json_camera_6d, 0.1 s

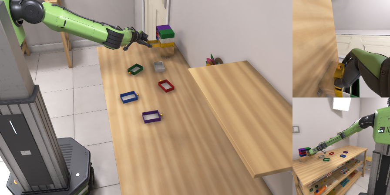R 17 -345 1643, 79 33 52, -23 -63 74, 32, tips 15 14 124, 15 78 125, 6 45 64, -10 42 57. Base. Camera 895, -1 -76 -65
{"arm": {"position": [0.017, -0.345, 1.643], "rotation": [-0.570, 0.705, 0.421, -0.228, -0.629, 0.743], "gripper": 0.032, "thumb": [0.015, 0.014, 0.124], "index": [0.015, 0.078, 0.125], "middle": [0.006, 0.045, 0.064], "ring": [-0.010, 0.042, 0.057]}, "base": [0.000, 0.000, 0.000]}

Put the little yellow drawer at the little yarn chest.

{"arm": {"position": [0.023, -0.346, 1.643], "rotation": [-0.559, 0.710, 0.428, -0.228, -0.628, 0.744], "gripper": 0.017, "thumb": [0.014, 0.021, 0.123], "index": [0.016, 0.071, 0.125], "middle": [0.006, 0.045, 0.064], "ring": [-0.010, 0.041, 0.058]}, "base": [0.000, 0.000, 0.000]}
